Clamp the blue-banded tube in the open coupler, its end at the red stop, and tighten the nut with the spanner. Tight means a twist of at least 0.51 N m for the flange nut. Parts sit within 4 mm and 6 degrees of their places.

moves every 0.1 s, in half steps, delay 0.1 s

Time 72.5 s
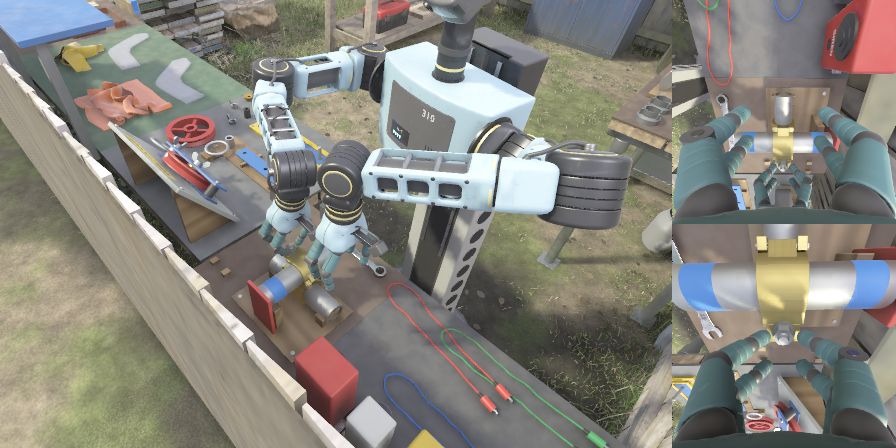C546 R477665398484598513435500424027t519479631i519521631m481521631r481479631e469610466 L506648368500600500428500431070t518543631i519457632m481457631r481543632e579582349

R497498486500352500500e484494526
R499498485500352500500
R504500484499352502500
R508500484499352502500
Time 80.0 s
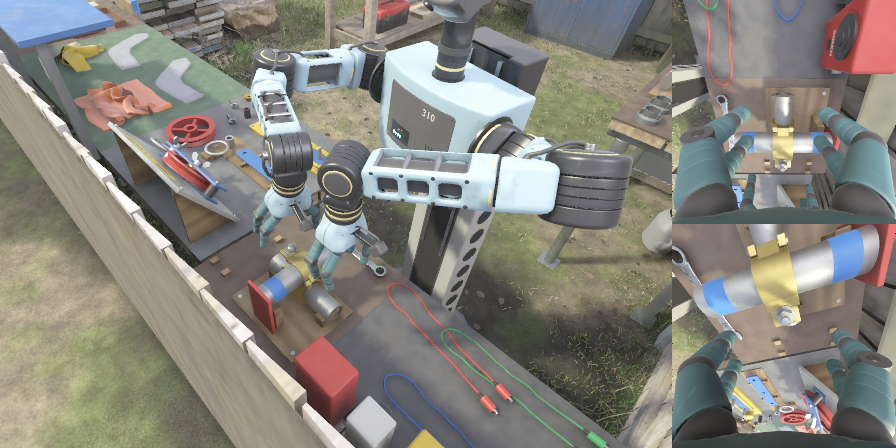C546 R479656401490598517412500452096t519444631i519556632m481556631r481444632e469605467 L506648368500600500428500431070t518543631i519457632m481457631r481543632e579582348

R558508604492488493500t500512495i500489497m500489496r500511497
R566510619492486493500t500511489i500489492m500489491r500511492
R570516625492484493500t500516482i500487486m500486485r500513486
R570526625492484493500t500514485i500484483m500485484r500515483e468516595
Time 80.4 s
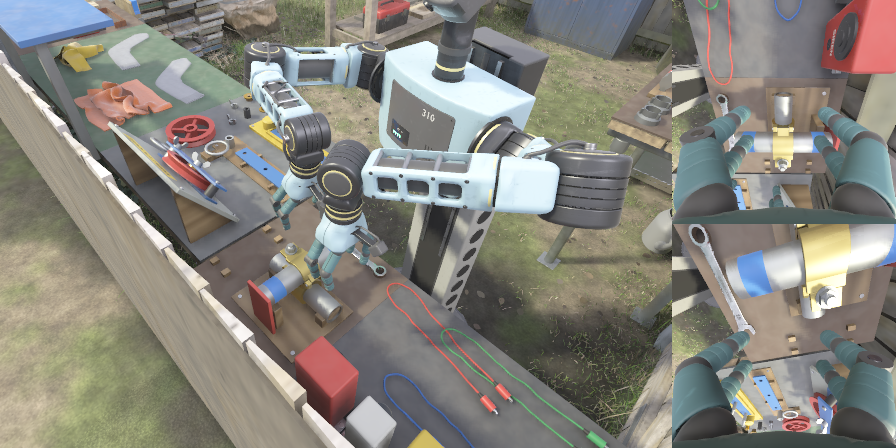C546 R487657415492599512415499447069t519459627i519544629m481543628r481456629e462607479 L506648369500600500428500431070t518543631i519457632m481457631r481543632e579582348

R565542608493484491500t500511489i500487486m500487487r500513486e478520579
R557558589493484491500t500504496i500490490m500491491r500510490
R546572561493486491500t500502497i500497496m500497496r500504496
R535582538495488492500t500502498i500498497m500498497r500502497
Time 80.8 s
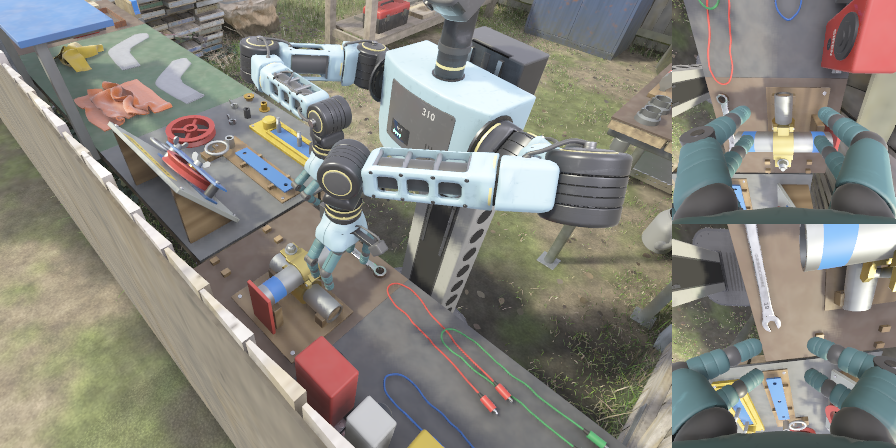C546 R497663433494600506420499439038t519473611i519528613m481528613r481472613e458610493 L506648369500600500428500431070t518543631i519457632m481457631r481543632e579582348

R526586518494490494500t500502499i500498499m500498499r500502499
R518590504496490494500t500505497i500491496m500491496r500508496
R515590495496490494500t500502499i500497499m500497499r500503499
R512588491495492496500t500499500i500501499m500501499r500499499
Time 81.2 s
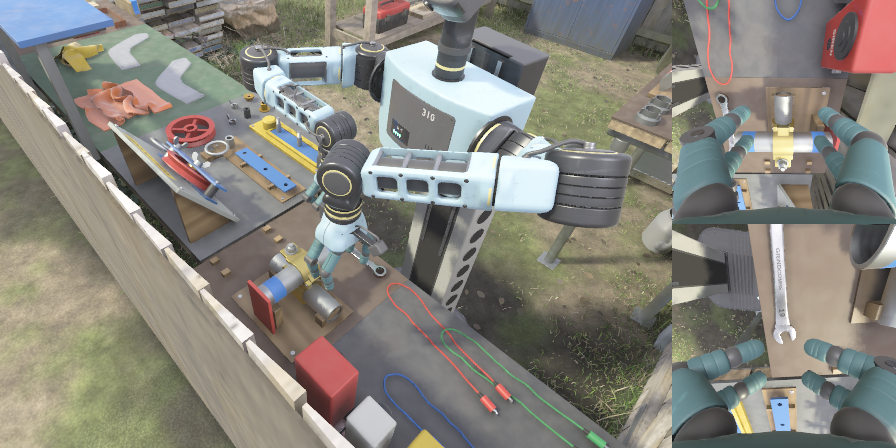C546 R502677437498600502424500435032t519476609i519524610m481524610r481476610e457617496 L506648369500600500428500431070t518543631i519457632m481457631r481543632e579582348

R508574490495494496500m500504501
R505556493496496499500
R503532497
R503516499498498499500
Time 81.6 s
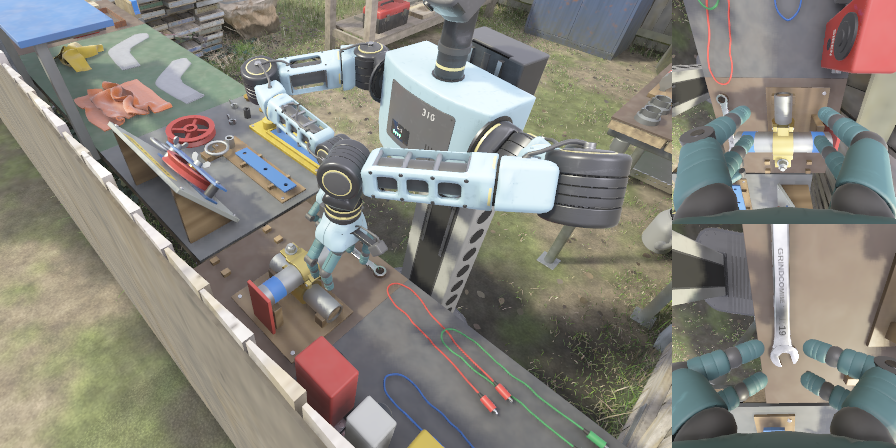C546 R503690435500600500427500432033t519475609i519525609m481525609r481475609e457624495 L506648369500600500428500431070t518543631i519457632m481457631r481543632e579582348

R502504501
hold
hold
R505508498
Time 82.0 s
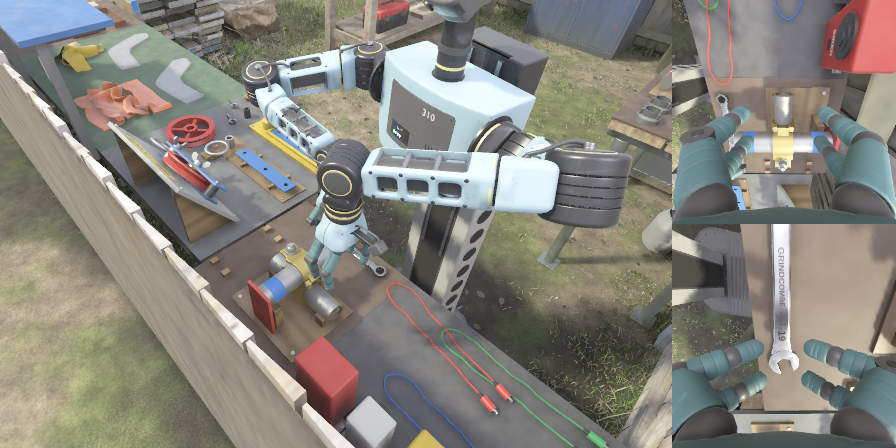C546 R503692435500600500428500431034t519475609i519525609m481525610r481475609e458626495 L506648369500600500428500431070t518543631i519457632m481457631r481543632e579582348

R511520493
R520534486e506512470
R526544480e510518461
R530544477499498502500e514522454
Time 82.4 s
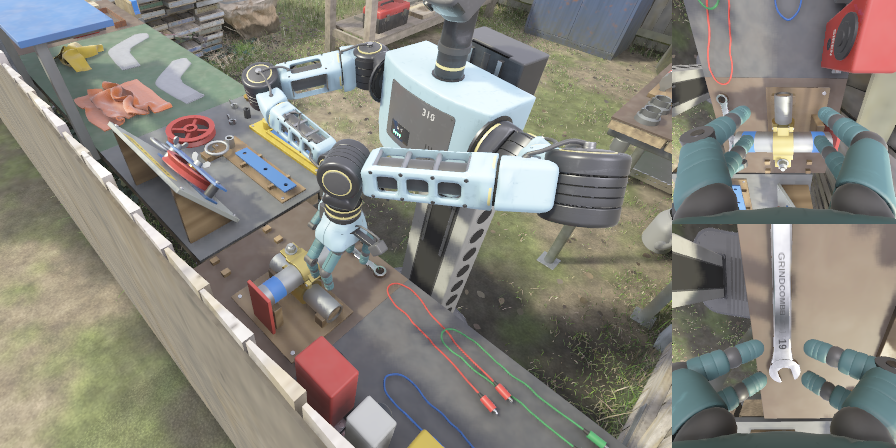C546 R505696433500600500428500431034t519475609i519525609m481525610r481475609e458627493 L506648369500600500428500431070t518543631i519457632m481457631r481543632e579582348

R528540474
R528530476
R525522479
R521514482
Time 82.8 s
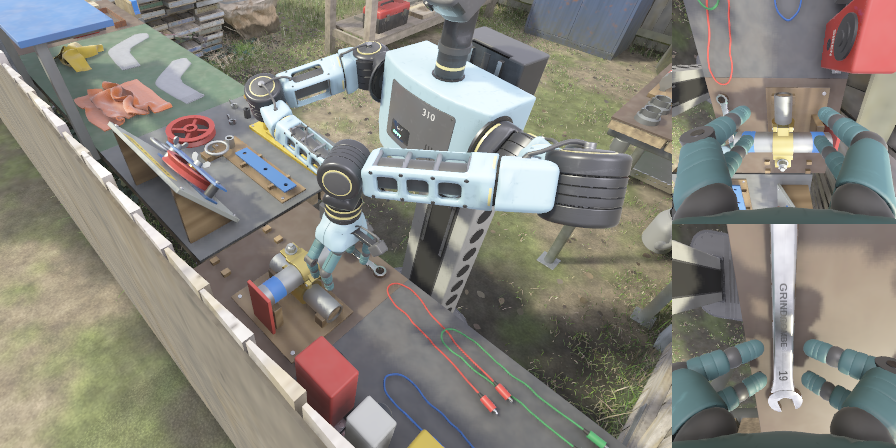C546 R509702429499600500428500430034t519475609i519525609m481525610r481475609e460630486 L506648369500600500428500431070t518543631i519457632m481457631r481543632e579582348

R516508486
R512504491
hold
hold
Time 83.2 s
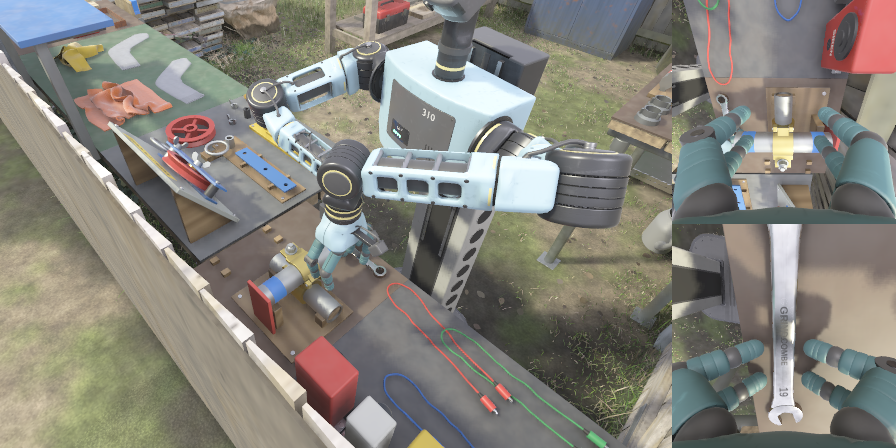C546 R512704426499600500428499430034t519475609i519525609m481525610r481475609e462632482 L506648369500600500428500431070t518543631i519457632m481457631r481543632e579582348

hold
Rt500505500i500495500m500496500r500505500
hold
Ri500495500r500505500
Rt500505500i500495500m500494500r500505500
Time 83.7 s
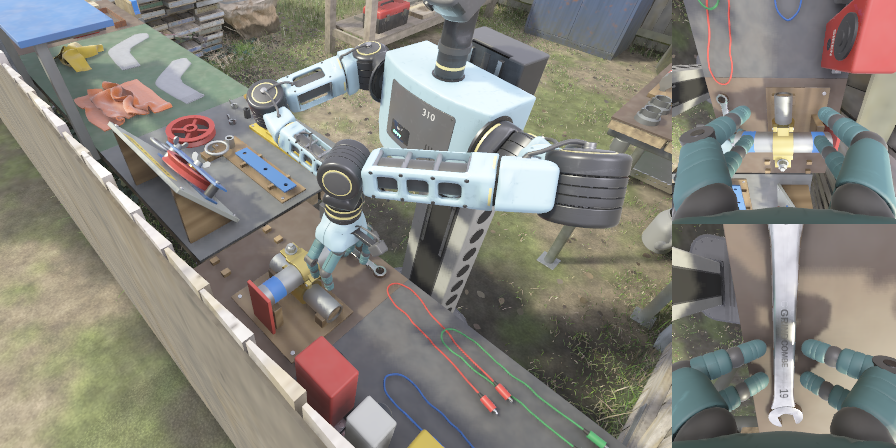C546 R512704426500600500428499430028t519478609i519522609m481523610r481478609e462632482 L506648369500600500428500431070t518543631i519457632m481457631r481543632e579582348

Rt500505500i500495500r500505500
Rt500505500i500495500m500494500r500505500
Rt500505500i500495500m500494500r500505500
Ri500500499m500494500r500501500
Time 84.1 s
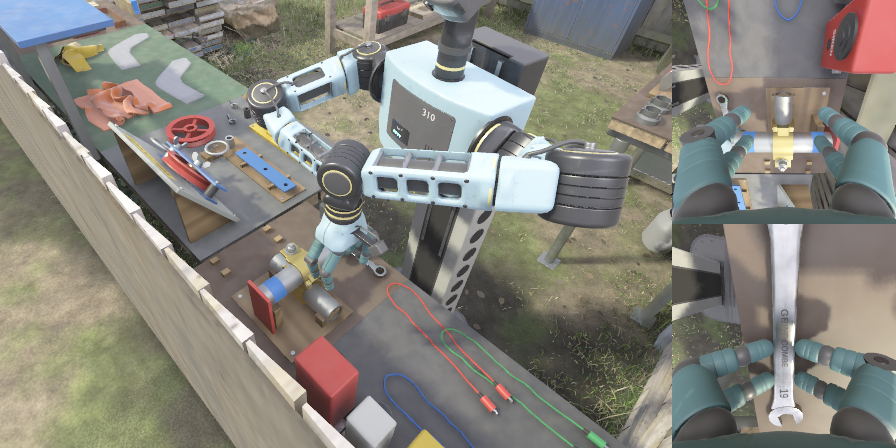C546 R512704426500600500428499430017t519484609i519517609m481517610r481483609e462632482 L506648369500600500428500431070t518543631i519457632m481457631r481543632e579582348

Rt500502498i500496497m500496497r500504497
Rt500502497i500495497m500496496
hold
Ri500497499
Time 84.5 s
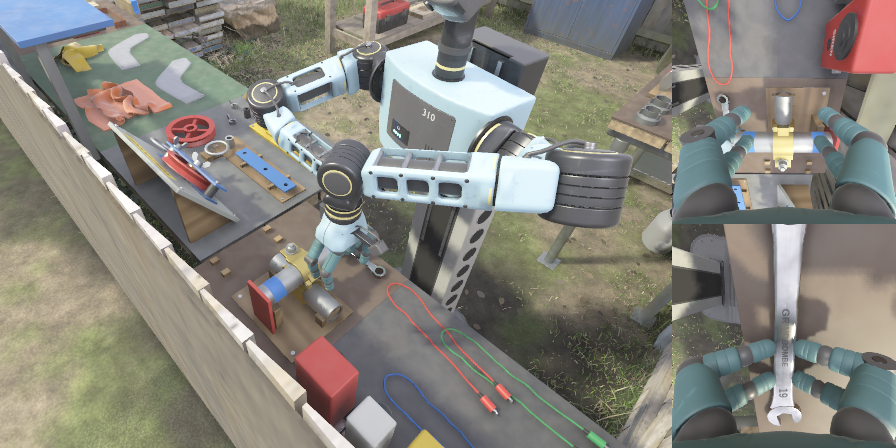C546 R512704426499600500428499430014t519486609i519515608m481515609r481484609e462632482 L506648369500600500428500431070t518543631i519457632m481457631r481543632e579582348

Rt500501500
Rt500501500i500498499m500499500
hold
Rr500503499
Rt500501500i500498500
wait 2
Rt500502500i500497499m500497499r500503499
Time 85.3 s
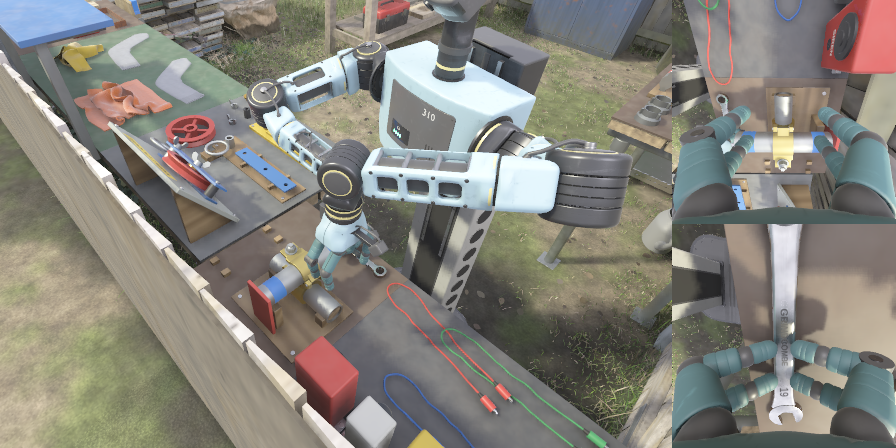C546 R512703426500600499428499430010t519487607i519513608m481513607r481486608e462632482 L506648369500600500428500431070t518543631i519457632m481457631r481543632e579582348

Rr500504499
Rt500502499i500496498m500496498r500505498
Rt500503498i500495497m500495497
Ri500494497m500494497r500506497
Rt500504498i500493496m500493496r500507496
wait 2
Rt500505498i500492495m500491495r500508495
hold
Rt500506497i500490494m500490494r500510494
hold
Rt500506496i500489493m500489493r500511493
hold
Rt500507496i500488492m500488492r500512492
Rt500508495i500488491m500487491r500512491
hold
Rt500508494i500487490m500486489r500513490
R496502505
R491496514t500509494i500486489m500485488r500514489
R479484524
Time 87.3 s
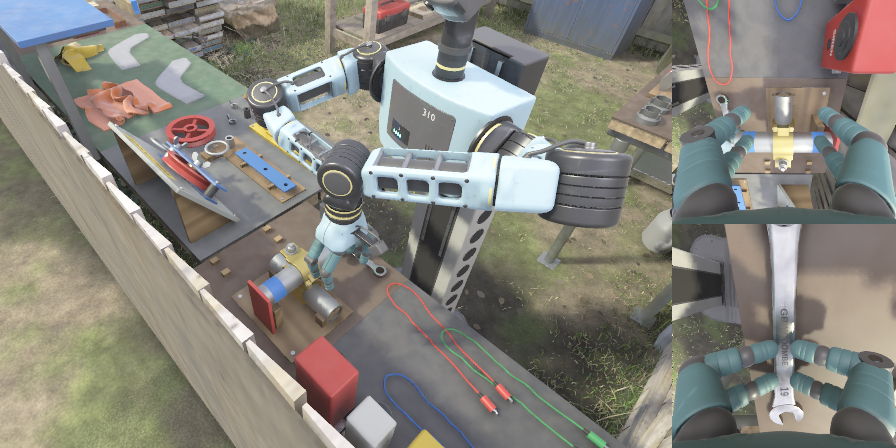C546 R512703426500600499428499430010t519488608i519513608m481513608r481487608e462632482 L506648369500600500428500431070t518543631i519457632m481457631r481543632e579582348

R468470535
R461444543500494500500
R458414551502482501500
R460392552502460501500
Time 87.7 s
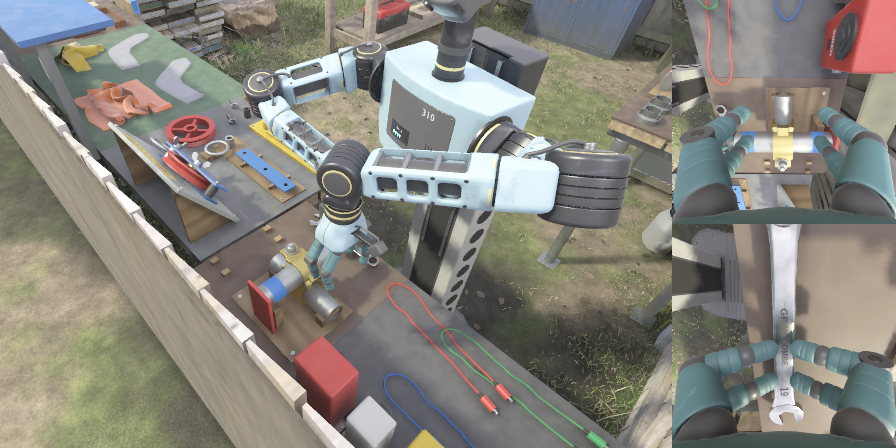C546 R507698432500600499429499429009t519488608i519513608m481513608r481487608e459629488 L506648369500600500428500431070t518543631i519457632m481457631r481543632e579582348

R464382553502436501500
R467390544502416501500e492432565 Le497498501
R471408528502404501500e496444547 Le497498501
R476430508502398501500e500458523
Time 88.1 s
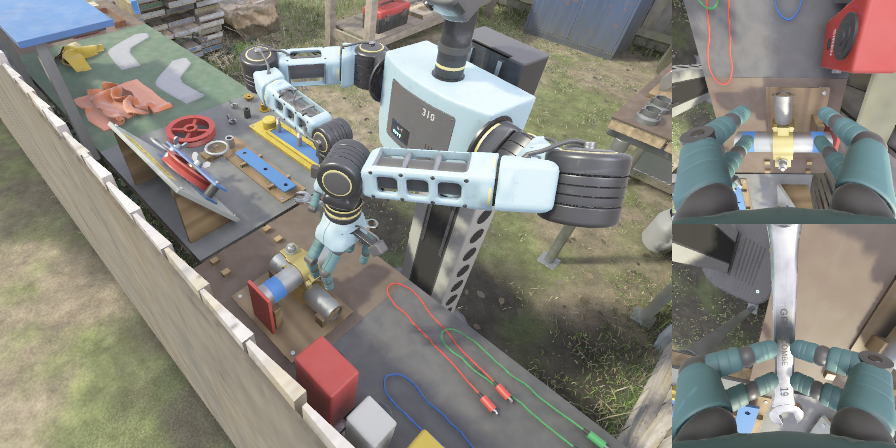C546 R500680439500600499458499409009t519488608i519513608m481513608r481487608e457619501 L506648369500600500428500431070t518543631i519457632m481457631r481543632e579582348

R478450490502394501500
R480468478500394500500
R482480468500394500500
R484488462499396502500
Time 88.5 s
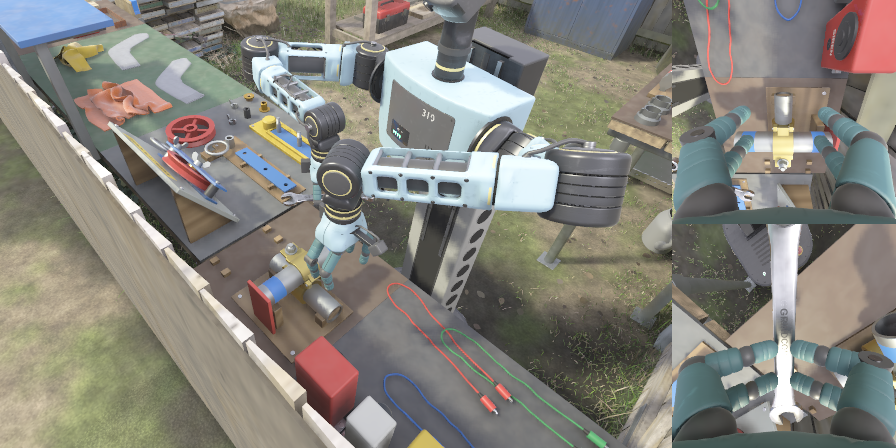C546 R497672438500600499516499401009t519488608i519513608m481513608r481487608e457614503 L506648369500600500428500431070t518543631i519457632m481457631r481543632e579582349

R484494460499396502500
R484496456499396502500e504496465
R482496449497396501500e502496465
R483496447497412501500 Le495502496
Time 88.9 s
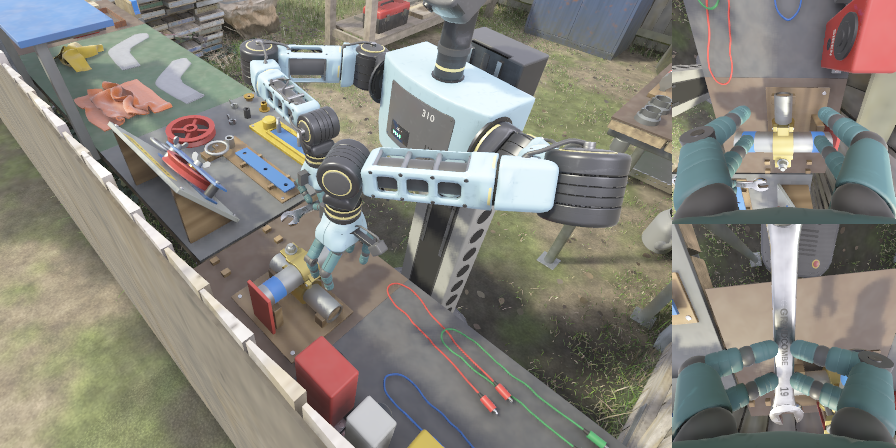C546 R494671431500600499568499427009t519488608i519513608m481513608r481487608e457614499 L506648369500600500428500431070t518543631i519457632m481457631r481543632e579582349

R485496452497440501500
R491500465
R495498479
hold
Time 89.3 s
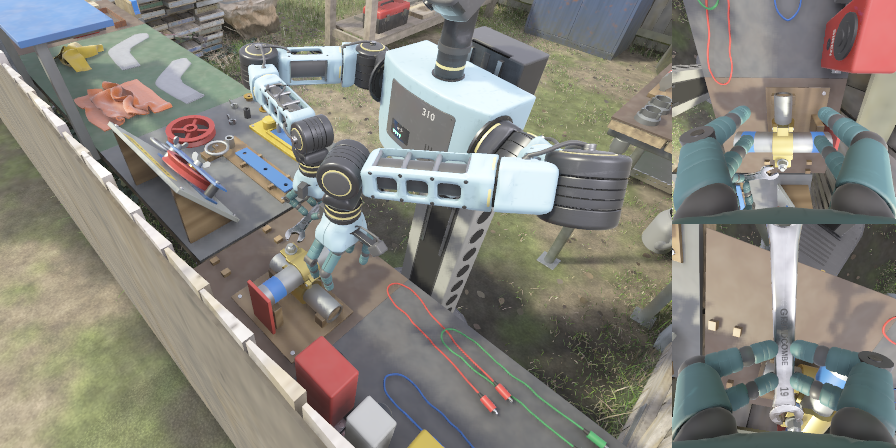C546 R491671423500600499588499453009t519488608i519513608m481513608r481487608e457614493 L506648369500600500428500431070t518543631i519457632m481457631r481543632e579582348

hold
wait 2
R499498496500498500500
R499498491
R498498489
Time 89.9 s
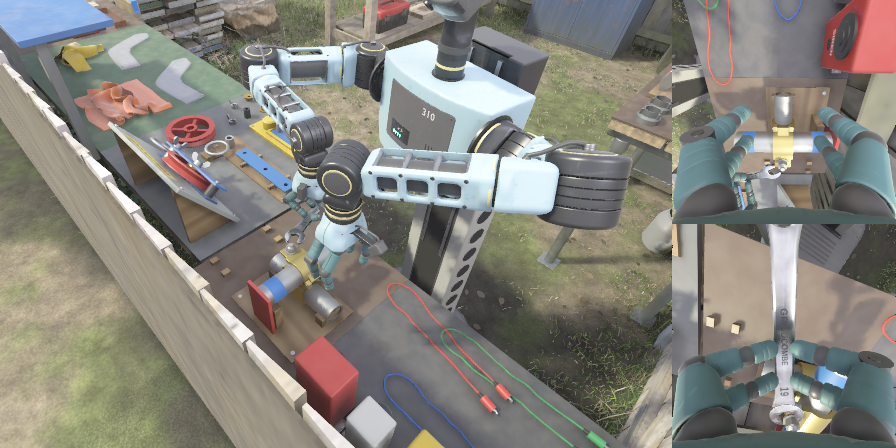C546 R491671422500600498589499454009t519488608i519513608m481513608r481487608e458614492 L506648369500600500428500431070t518543631i519457632m481457631r481543632e579582348

R499498491
R502498494
hold
R503498499
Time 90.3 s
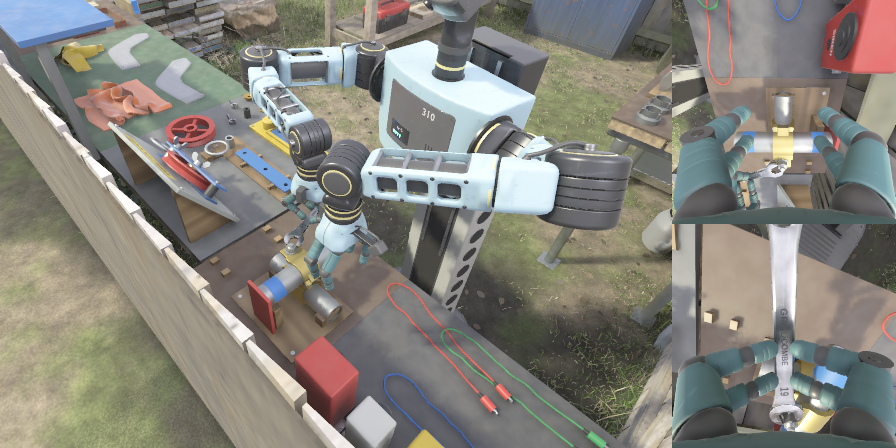C546 R491671420500600498589499454009t519488608i519513608m481513608r481487608e458614491 L506648369500600500428500431070t518543631i519457632m481457631r481543632e579582348

R503498499
R506498494500506500500
R512498491500512500500
hold
R508498496500506500500
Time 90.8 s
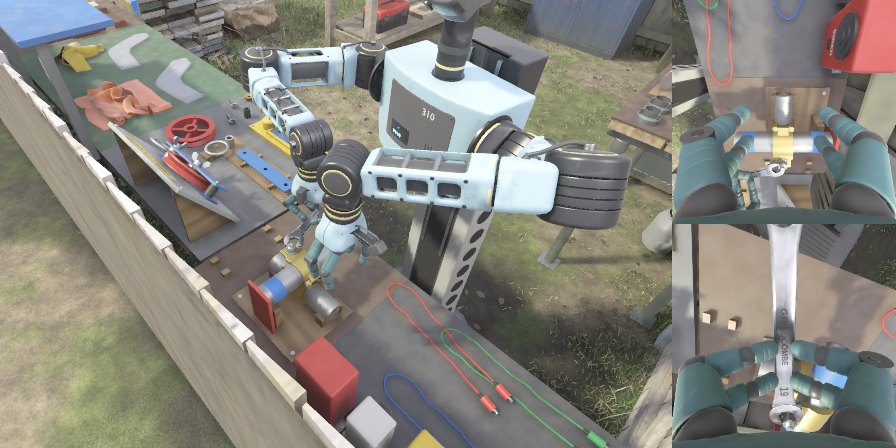C546 R491671419500600498587499452009t519488608i519513608m481513608r481487608e458614489 L506648369500600500428500431070t518543631i519457632m481457631r481543632e579582348

hold
hold
hold
R504498495500504500500
R506498489500508500500
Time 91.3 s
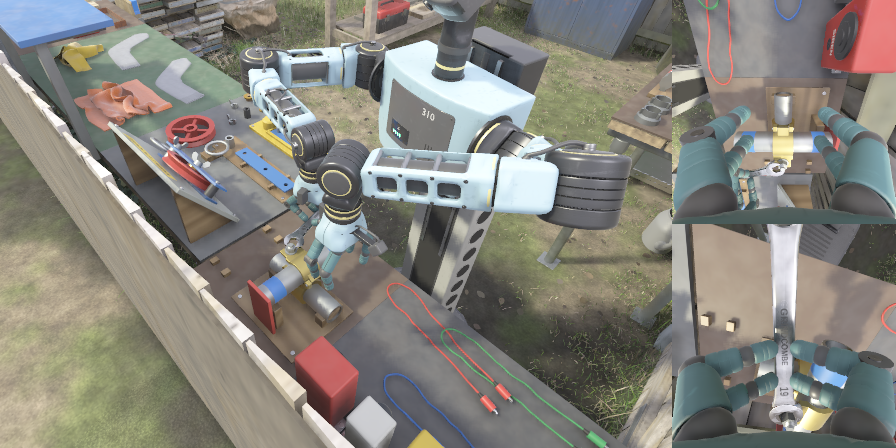C546 R492671419500600498586499449009t519488608i519513608m481513608r481487608e458614488 L506648369500600500428500431070t518543631i519457632m481457631r481543632e579582348

R504498484500510500500
R502498482
R500498483
R500498487500502500500
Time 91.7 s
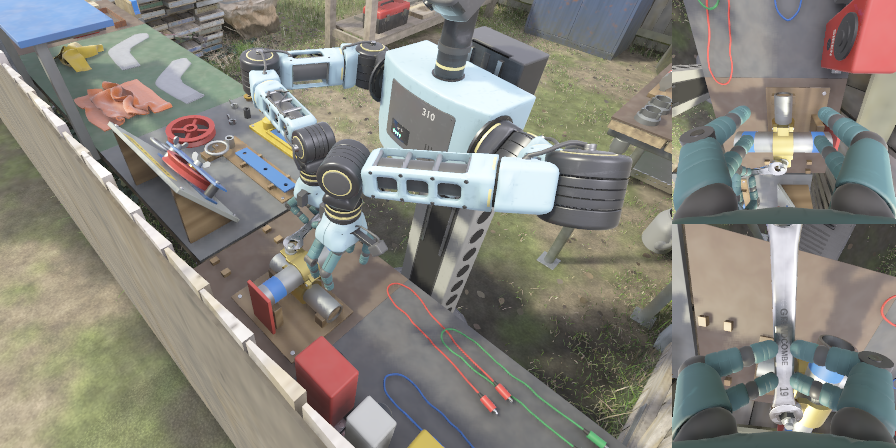C546 R492671416500600499583499445009t519488608i519513608m481513608r481487608e459614486 L506648369500600500428500431070t518543631i519457632m481457631r481543632e579582348

R506498489500510500500
R512498490500518500500
R517498489500524500500
R517498487500526500500e507492481
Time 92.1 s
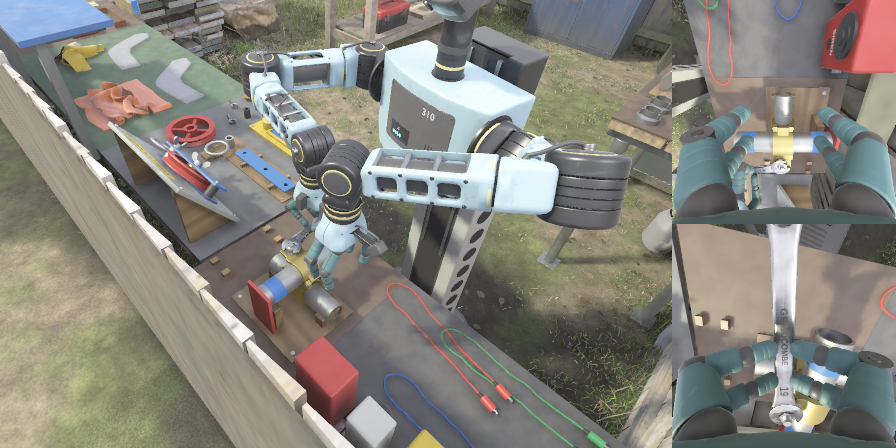C546 R493671414500600499581499441009t519488608i519513608m481513608r481487608e460614484 L506648369500600500428500431070t518543631i519457632m481457631r481543632e579582348

R517498487500528500500
R517498487500528500500
R518498485500528500500
R516498485500528500500
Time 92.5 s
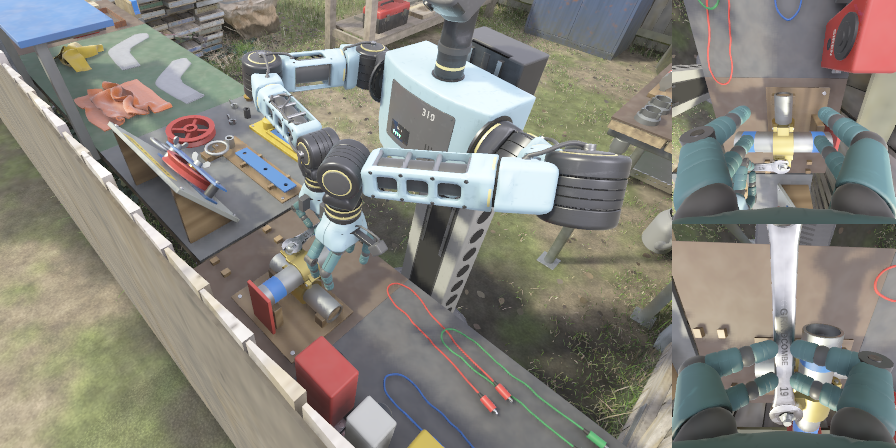C546 R495671412500600499570499429009t519488608i519513608m481513608r481487608e461613481 L506648369500600500428500431070t518543631i519457632m481457631r481543632e579582348

R516498485497528501500
R514498484497528501500
R514498484500528500500
R515498482500528500500
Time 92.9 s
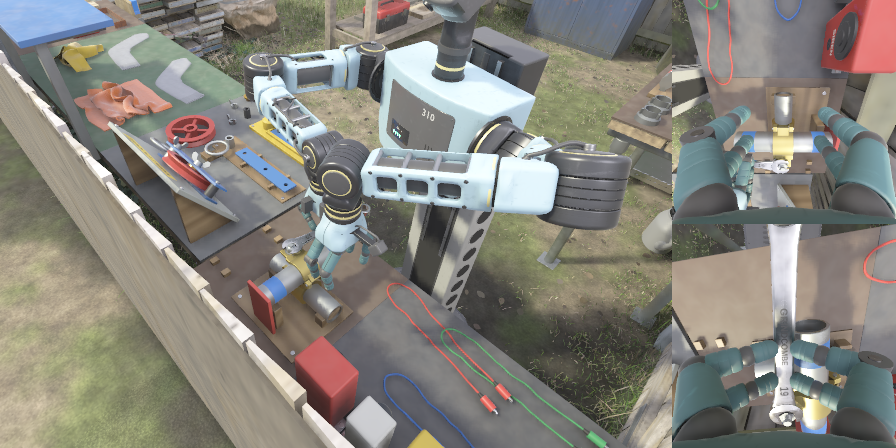C546 R498671409499600499558499418009t519488608i519513608m481513608r481487608e462613477 L506648369500600500428500431070t518543631i519457632m481457631r481543632e579582348

R513498481500528500500
R513498481498528499500
R511498481498528499500
R511498481500528500500
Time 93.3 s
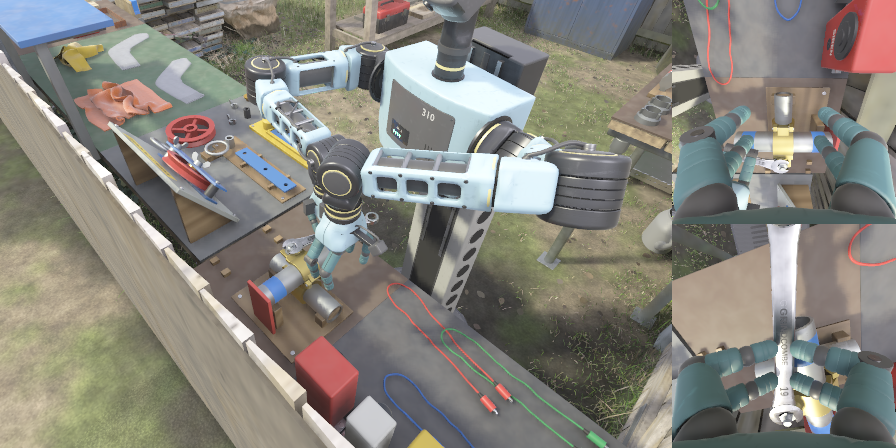C546 R500671406499600499544499410009t519487608i519513608m481513608r481487608e464613474 L506648369500600500428500431070t518543631i519457632m481457631r481543632e579582348

R509498480500528500500
R509498480500528500500
hold
R505498491498512499500
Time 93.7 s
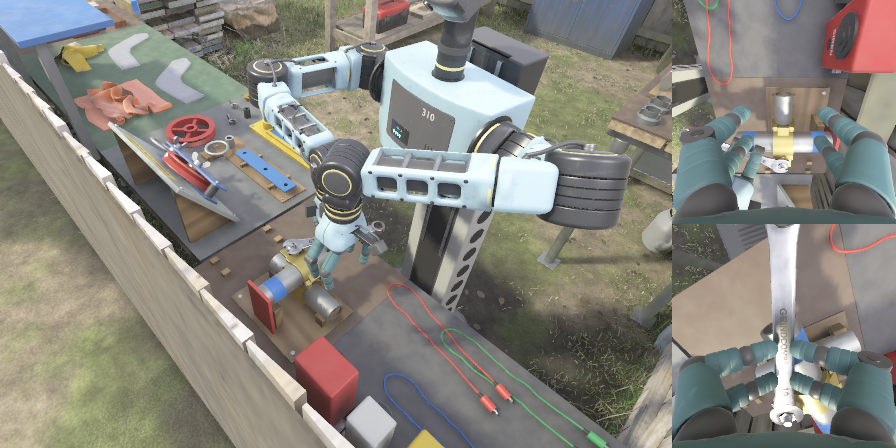C546 R501671403499600499530500405009t519487608i519513608m481513608r481487608e465614471 L506648369500600500428500431070t518543631i519457632m481457631r481543632e579582348

hold
hold
hold
R501498503499496502500t500510492i500486490r500515488
R500498506500490500500
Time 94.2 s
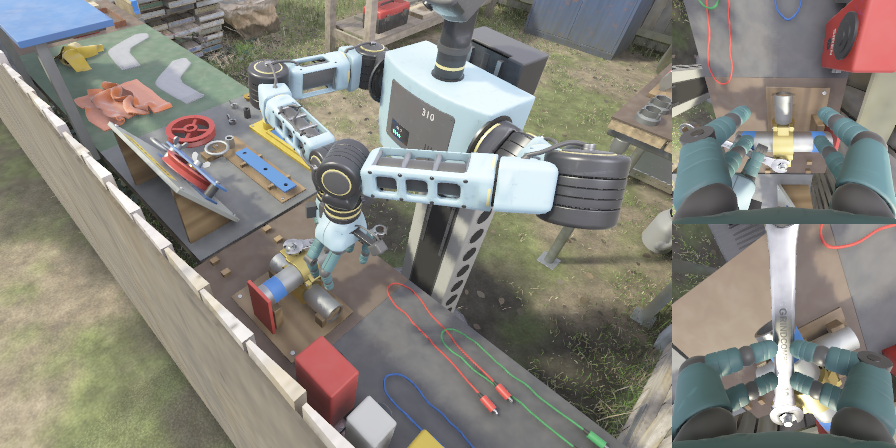C546 R501671402500600499526499403009t519487608i519513608m481513608r481487608e466614470 L506648369500600500428500431070t518543631i519457632m481457631r481543632e579582348

hold
R502498505500494500500
R510498508
R519498513
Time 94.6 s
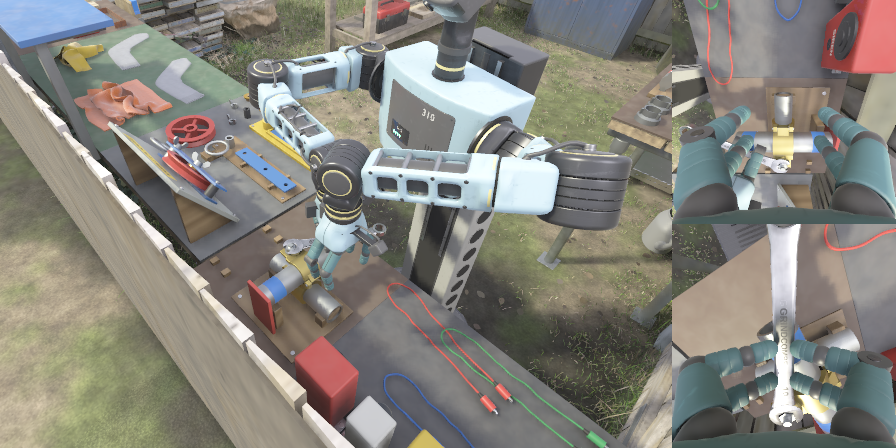C546 R501671403499600499529499404009t519487608i519513608m481513608r481487608e465614471 L506648369500600500428500431070t518543631i519457632m481457631r481543632e579582348

R529496519
R534496523e499492502
R537498526
R533498531500502500500
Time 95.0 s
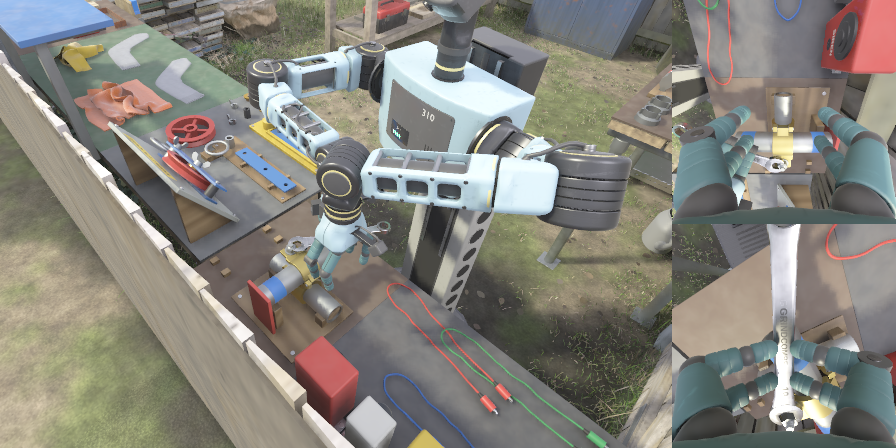C546 R505671405499600499529499404009t519487608i519513608m481513608r481487608e465614471 L506648369500600500428500431070t518543631i519457632m481457631r481543632e579582348

R520500545500516500500
R500500564501532498500
R482500591501552498500
R469500614501568498500
